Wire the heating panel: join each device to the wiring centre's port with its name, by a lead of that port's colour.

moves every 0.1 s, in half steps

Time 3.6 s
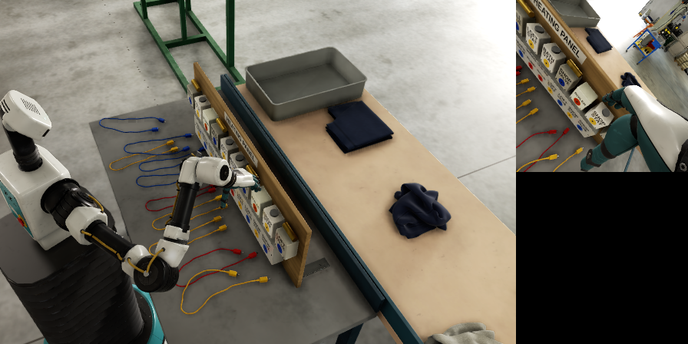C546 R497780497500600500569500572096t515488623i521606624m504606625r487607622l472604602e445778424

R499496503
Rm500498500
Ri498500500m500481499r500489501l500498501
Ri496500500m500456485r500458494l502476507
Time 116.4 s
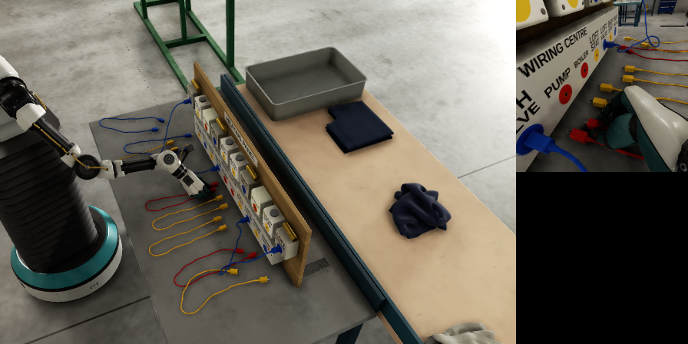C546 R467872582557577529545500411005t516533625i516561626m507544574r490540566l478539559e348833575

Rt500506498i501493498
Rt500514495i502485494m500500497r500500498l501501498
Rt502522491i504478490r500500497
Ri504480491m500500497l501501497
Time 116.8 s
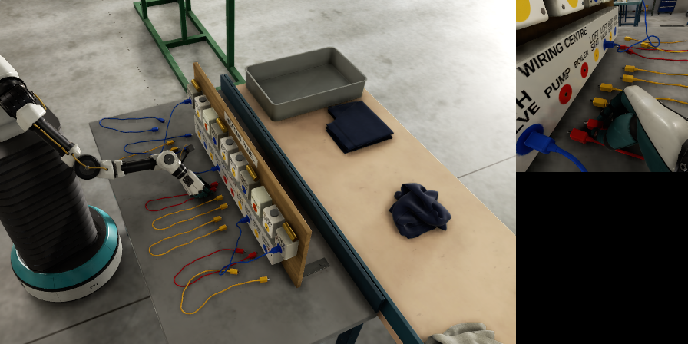C546 R467872582557577529545500411003t516533625i516558626m507544572r490540564l479539558e348833575

R494488497t501520492i503482492m500500497r500500497
R487472493t500513496i500488496m500500497r500500497l501500498
R483450489502504499500t501510497i500490496m500500497l500500498
R480432481502510499500m500500497r500500497l500500498
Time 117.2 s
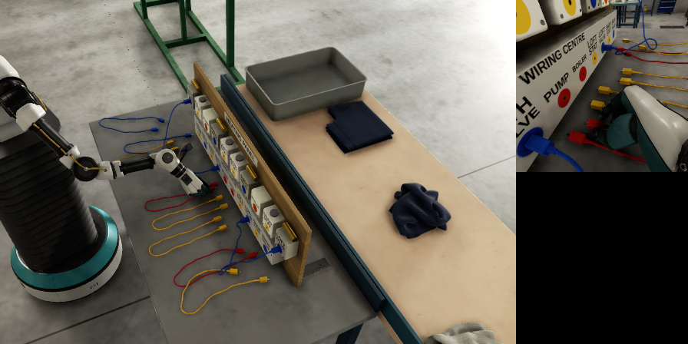C546 R465868581557577529545500410003t515534624i516559626m507544569r490540561l479540555e347832570

R496432484500514500500m500500497l500500498
R521450497500512500500t502511496i501488496m500500497r500501497l500501498
R537474509500508500500t502510497i501489497m500500497l500501498
R536490515m500500497r500501498l500501498
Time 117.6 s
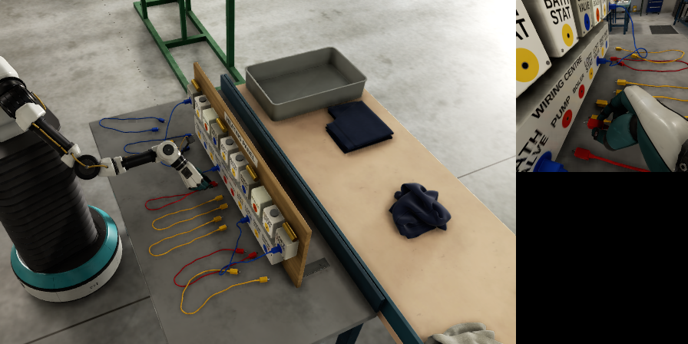C546 R468858579560576525537501407003t516534624i516559625m507544565r490541558l478541553e351829572

R521498513m500501498r500501498
R508496507l500501499
hold
Rr500502499
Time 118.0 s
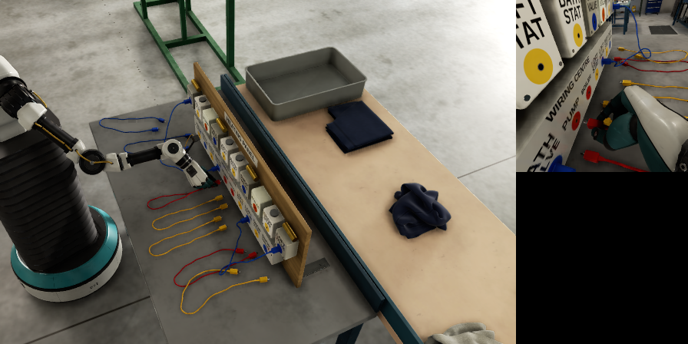C546 R472859581560577524537500407004t516534624i516559626m507545563r490542556l478542551e354828578

hold
R496496502
R501496506
R508494510
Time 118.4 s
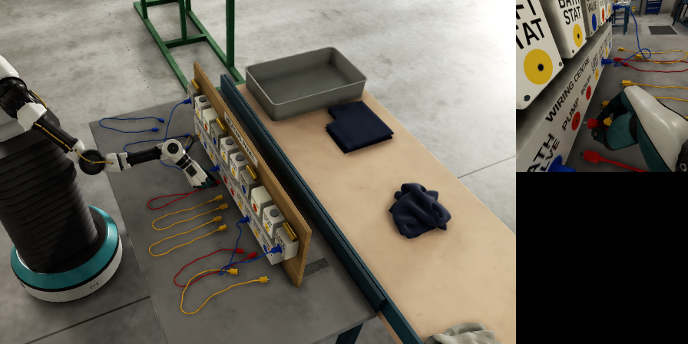C546 R472859581560576524537500407004t516534624i516559626m507545563r490543555l478542551e354829578

R510494510
R509494509
R507496505500502500500
R506496503500504500500
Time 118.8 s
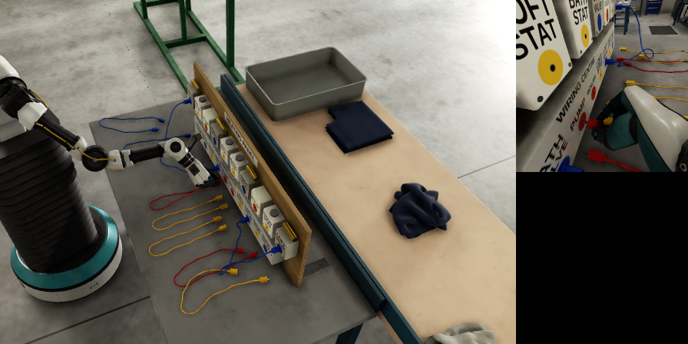C546 R474858583560577524537500407004t516534624i516559626m507545563r490543555l478542551e356827582

R506496506500508500500
R504496507500512500500
R502494508
Rt502513496i502487495
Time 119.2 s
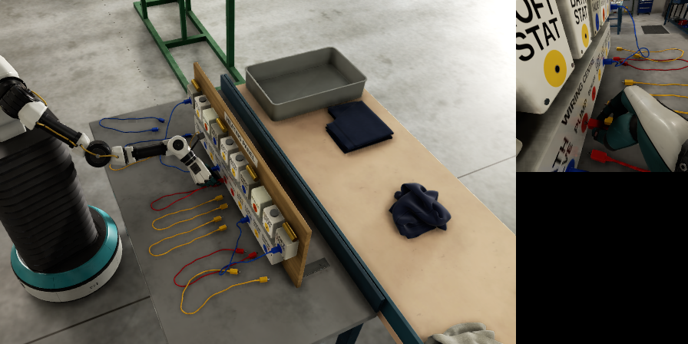C546 R476858584561577520531500405004t515534624i516559626m507545563r490543555l478542551e358826587

Rt502515495i502485494
R499496503499500498500t502517494i503483493
Rt503519493i504481492
Rt503521492i504479491
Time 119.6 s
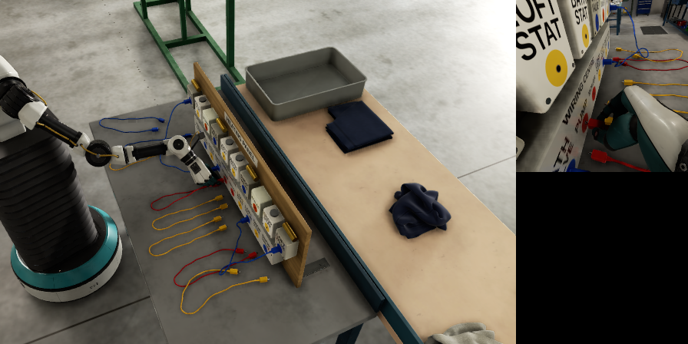C546 R476858584561577519531500405003t515534624i516559625m507545563r490543555l478542551e358826588

Rt503522492i503478491
Ri502477490
Rt504521492
hold
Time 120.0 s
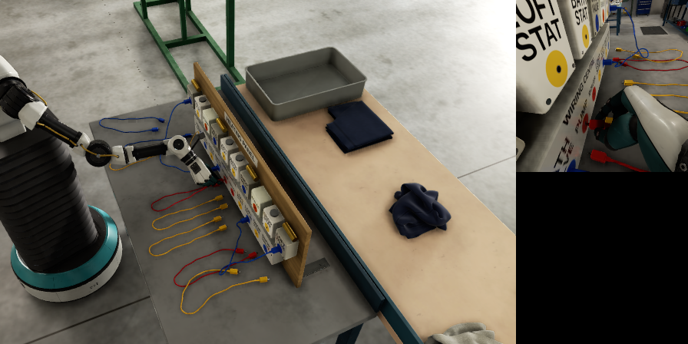C546 R476858584561577520531500405002t512535624i516559625m507545563r490543555l478542551e358826588

Rt509517494i502482493
Rt508517494
Rt507519493i503481492
Rt506522492i504479491
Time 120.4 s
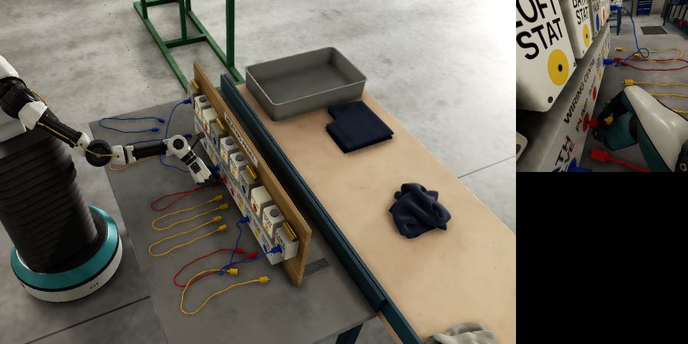C546 R476858584561577520531500405003t516534624i516559625m507545563r490543555l478542551e358826588

Ri504478491
hold
R501496502500504500500t506530486i505470485
R506496506500508500500t507533484i504467482
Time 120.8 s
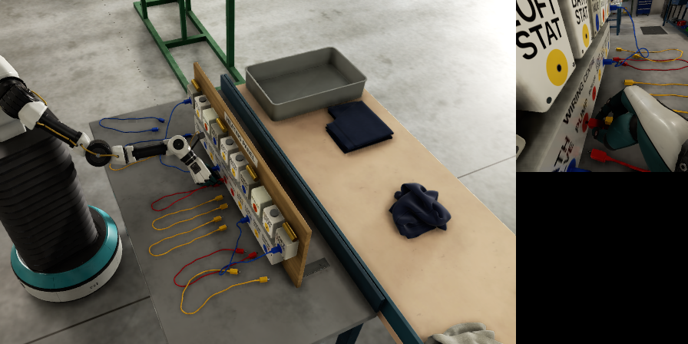C546 R476858584561577519530500405002t515535624i518559626m507545563r490543555l478542551e358826588

R509496511500512500500
R511498512500512500500
R514498513500510500500t510533484
R514498513500506500500
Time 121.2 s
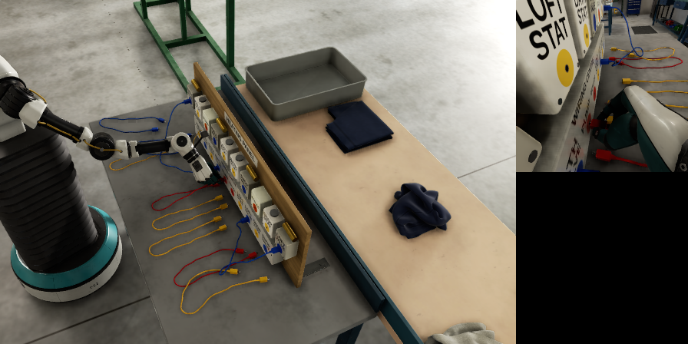C546 R477859585562577514523500403002t516535624i516559625m507545563r490543555l478542551e361823595

R511496512501504497500
R508496510
hold
hold
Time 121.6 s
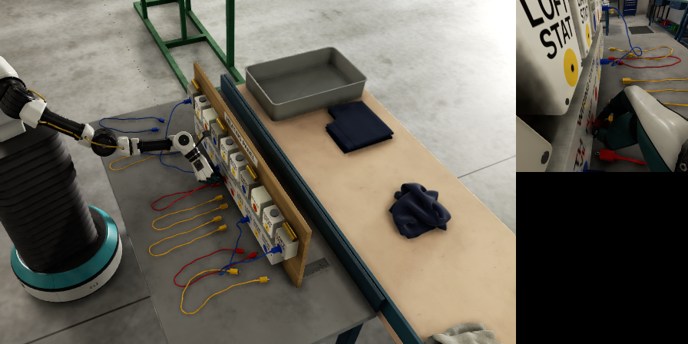C546 R478859585563577513521500402002t516535624i516559625m507545563r490543555l478542551e363821598

hold
hold
hold
hold
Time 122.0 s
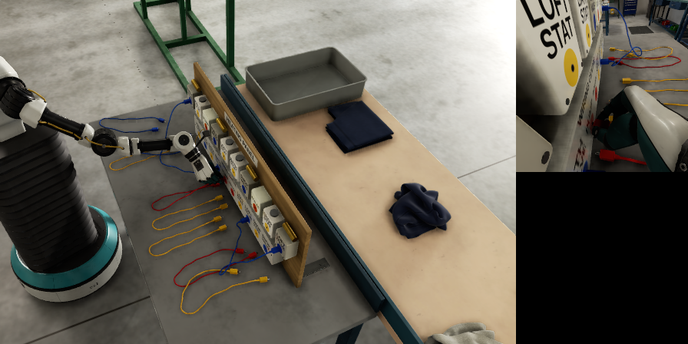C546 R478859585563577513521500402002t516536624i516559625m507545563r490543555l478542551e363821598

hold
hold
hold
hold
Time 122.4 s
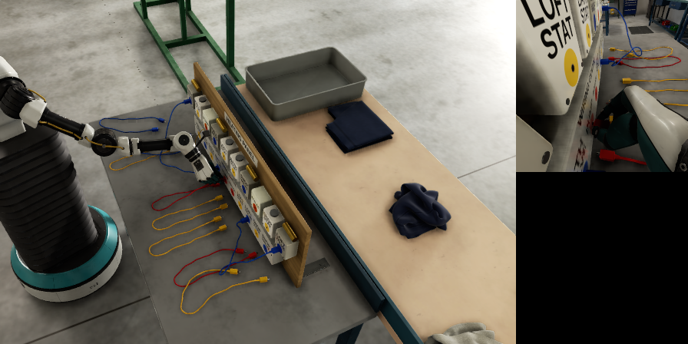C546 R479859585563577513521500402002t516536624i516559625m507545563r490543555l478542551e363821598

hold
hold
hold
hold
hold
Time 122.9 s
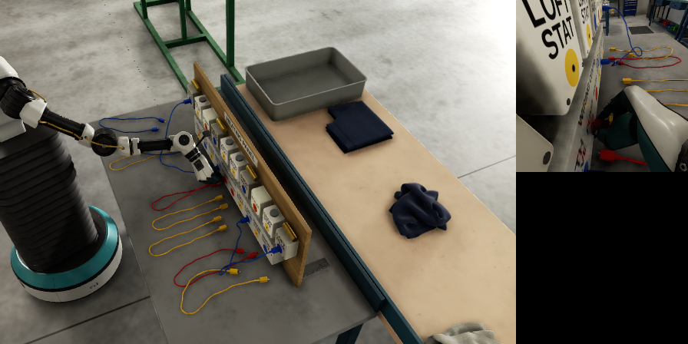C546 R479859586563577513521500402001t516536624i516559625m507545563r490543555l478542551e363821598

hold
R504498507
R505498504
R507498505
R511498508
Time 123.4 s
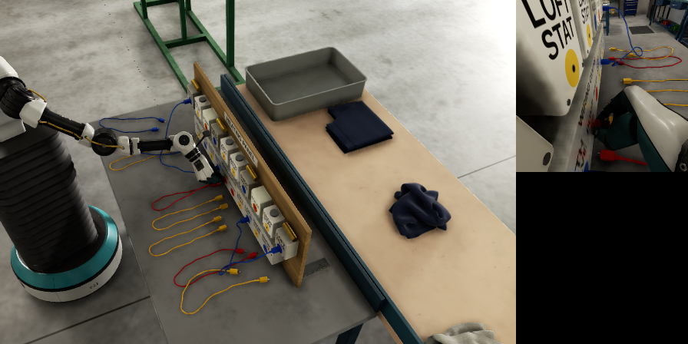C546 R479858585563577513521500402001t515536624i516559625m507545563r490543555l478542551e363820598

R514498508
R513500511
R510500510
Rt507532485i507466482
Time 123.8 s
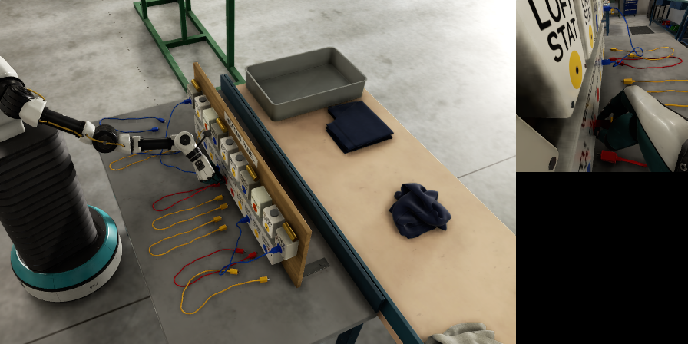C546 R480858585563577513521500402001t512536623i516560625m507545563r490543555l478542551e364818600

hold
hold
hold
R503500505t505517494i503481493
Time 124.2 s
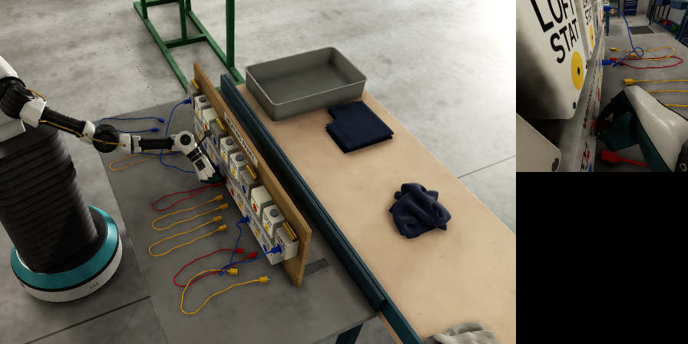C546 R480858586563577513521500402001t510537623i516560625m507545563r490543555l478542551e365818600

R498498501t501500500i500499500
R496498500t501498500i500502500
R494498497500498500500t501496500i500504500
R490498494500490500500t502491500i499507499m500500502r500499502l500499501
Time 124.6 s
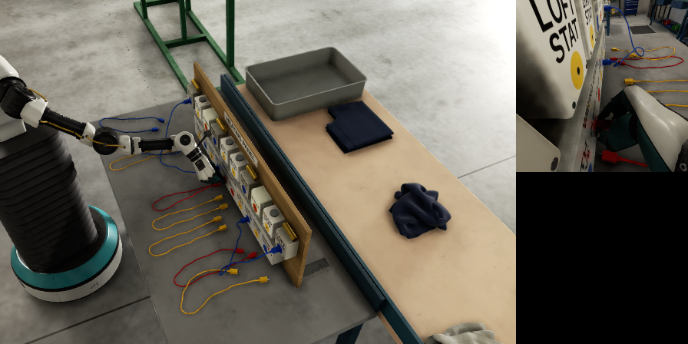C546 R480858586563576514522500402004t510535623i515563626m507545563r490543555l478542551e363820598

R488496491500482500500t504489501i499507499m500498506r500496504l501498505
R486494492500476500500t505491501i500504499m500499504r500499505l500499503
R486492492500476500500t503497501i500501500m499499506r500499503l501498504
R484494493t501500501m499500505r500501504l501498503
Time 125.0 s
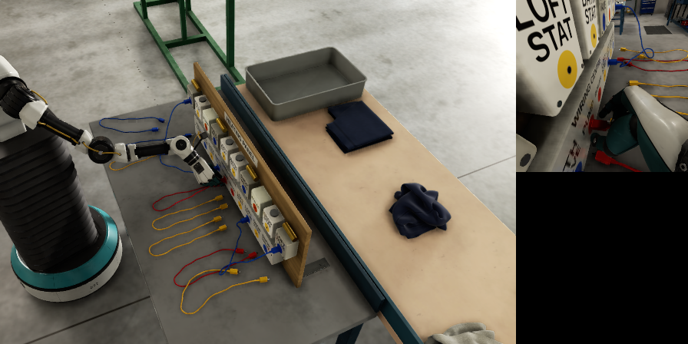C546 R478858584560577522535500406017t515524624i515569625m507544568r490541560l478540555e360825589

R484496495500494500500m500500505r500500504
Rt500501500i500499500m500500502l500500502
Rm500500502r500500502
Rr500500502l500500501
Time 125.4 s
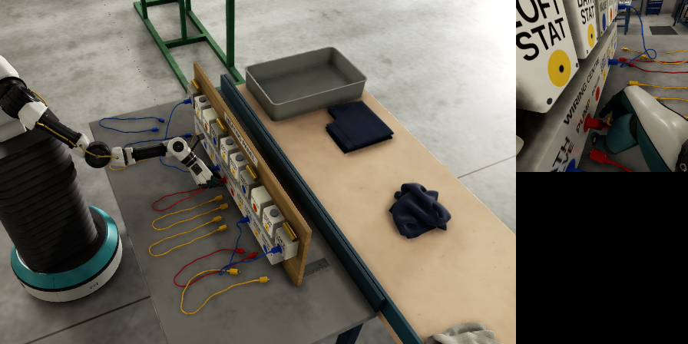C546 R477858584559577524537500407015t515525624i515569625m506543573r490541565l478539558e358826585

Rl500500501
Rr500499501
R491496496
R483496489
R478496485l501500501
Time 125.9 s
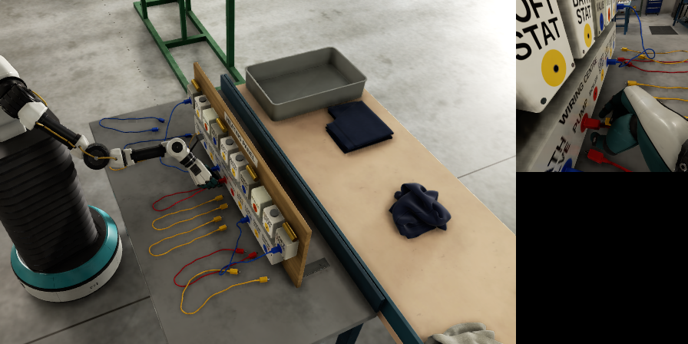C546 R475859582559577524537500407015t515526624i515569625m506543574r490540566l478539559e357827584

R480496488
Rt500505500i500496500
hold
R498496501i500496500
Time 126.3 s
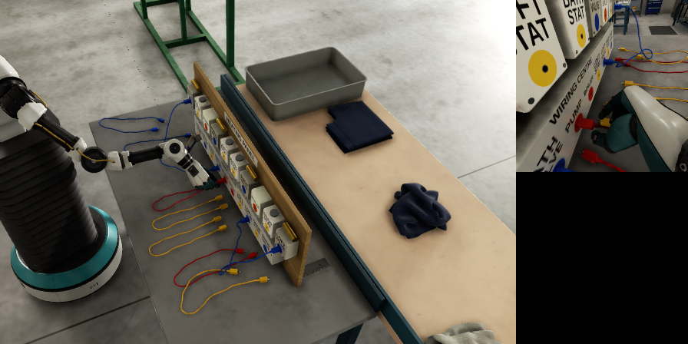C546 R473858581560577524537500407010t515530624i515566625m506543574r490540566l479539560e355828580

Rt500504500i500495500
Rt500504500
Rt500504500i500495500
Rt500504500i500495500
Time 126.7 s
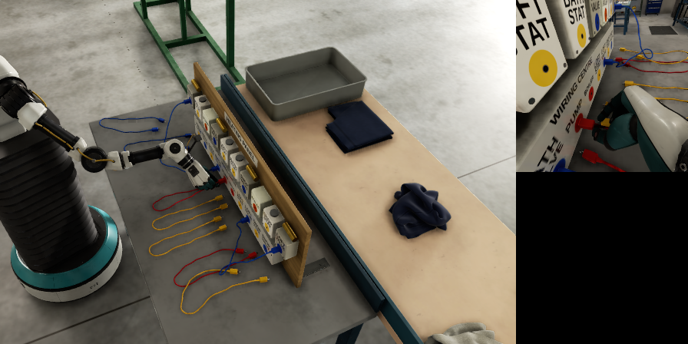C546 R474859581559577524537500407003t515534624i515560626m506543574r490540566l479539560e355828580

Rt500504500i501495500
Rt500504500i501495500
Rt500503500i500495500
R496496502500504500500t500499500i500495500
